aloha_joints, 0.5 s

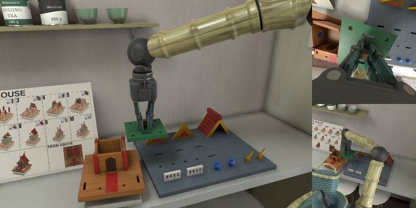R joints 139 5 56 90 -38 -72 63, 673 153 199, 0 -1 -100, -5 -100 1, 15. Torso joints 535. Camera -17 289 535, 90 -23 -36, -25 -97 -2
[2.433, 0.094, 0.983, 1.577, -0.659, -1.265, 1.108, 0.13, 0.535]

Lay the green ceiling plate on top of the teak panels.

[2.405, -0.082, 1.034, 1.408, -0.603, -1.296, 1.171, 0.00, 0.535]
